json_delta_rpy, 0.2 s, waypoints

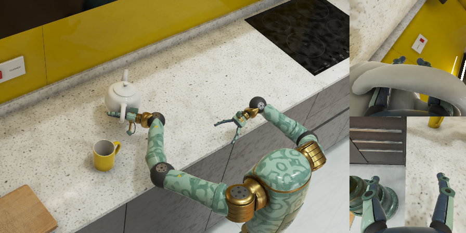R 355 -86 73, 2 90 -44, 100 3 9, 83, tips 0 -50 96, 0 49 97. L 632 255 118, 74 67 -10, -30 46 84, 16, tips 0 19 98, 0 -8 102. Camera -400 984 1508, 47 -49 -73, -61 -78 12

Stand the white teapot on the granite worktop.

{"right": {"position": {"x": -0.1, "y": 0.0, "z": 0.0}, "rotation": {"roll": 0.0, "pitch": -0.1, "yaw": 0.0}}, "left": {"position": {"x": -0.1, "y": -0.2, "z": 1.7}, "rotation": {"roll": -1.4, "pitch": -0.8, "yaw": 0.0}, "grip": 0.81, "thumb": {"thumb_x": 0.0, "thumb_y": 16.5, "thumb_z": -2.0}, "index": {"index_x": 0.0, "index_y": -34.8, "index_z": -3.0}}}
